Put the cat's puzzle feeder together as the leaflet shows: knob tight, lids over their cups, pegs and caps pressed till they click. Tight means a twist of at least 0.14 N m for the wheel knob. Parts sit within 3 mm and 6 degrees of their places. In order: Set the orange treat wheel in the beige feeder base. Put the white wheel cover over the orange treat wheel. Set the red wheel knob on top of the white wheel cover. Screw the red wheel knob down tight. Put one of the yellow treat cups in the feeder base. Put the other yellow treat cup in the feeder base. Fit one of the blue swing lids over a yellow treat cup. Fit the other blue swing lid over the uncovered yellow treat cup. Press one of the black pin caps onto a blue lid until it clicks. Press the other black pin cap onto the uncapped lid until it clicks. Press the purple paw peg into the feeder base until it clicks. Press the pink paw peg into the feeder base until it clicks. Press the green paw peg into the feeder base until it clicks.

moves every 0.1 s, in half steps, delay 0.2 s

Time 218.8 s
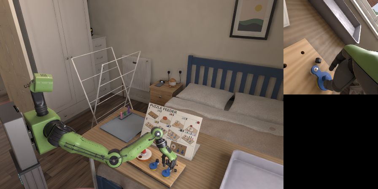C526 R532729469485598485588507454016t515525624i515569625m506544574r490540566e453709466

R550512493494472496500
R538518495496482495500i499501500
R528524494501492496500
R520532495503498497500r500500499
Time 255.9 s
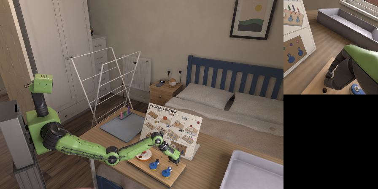C526 R544740492509598519591500459010t515529625i516565625m506544574r490540567e448712474

hold
R500502500
hold
R500502500498496501500
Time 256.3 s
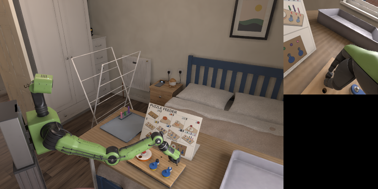C526 R544740492509598519591500459010t515529625i516565625m506544574r490540567e448712474

R500502500494492502500
R501502502491486503500
R501502502487480505500
R501500502485476505500
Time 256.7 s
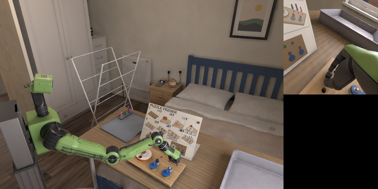C526 R544740492507598516593500463010t515529625i516565625m506544574r490540567e448712474

R501500504483474506500
R501500504482472504500
R501502504482472502500
R499504504482472502500
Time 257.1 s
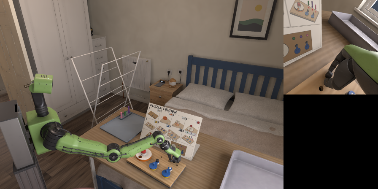C526 R545739492501600505598500481010t515529625i516565625m506544574r490540567e450708476

R499500504481470500500
R499500504481470500500
R499502504483472500500
R499504503482476498500
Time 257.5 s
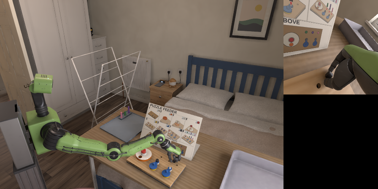C526 R544739492500600490600500503010t515529625i516565625m506544574r490540567e450706477

R499504503484478497500
R501502502489484498500
R501502502493492498500
R500502500497496499500
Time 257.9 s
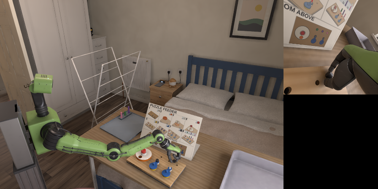C526 R544740492505597478598500521010t515529625i516565625m506544574r490540567e450708478

R500502500
hold
hold
R498502501498498501500
